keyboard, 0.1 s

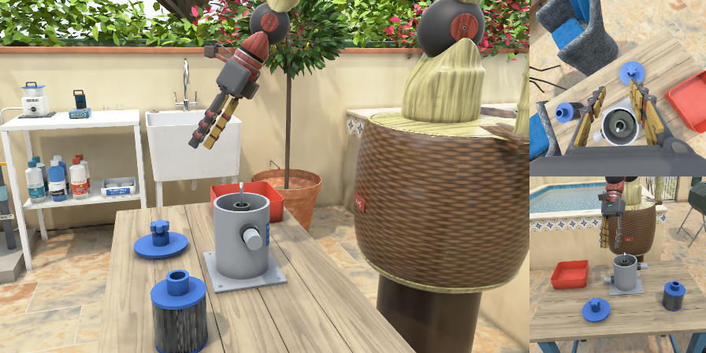R -137 189 893, -53 85 -1, 20 14 97, 50. Camera 1291, 0 30 95, 100 0 0

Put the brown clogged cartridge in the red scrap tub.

> d11 f3 s5 q1 l3
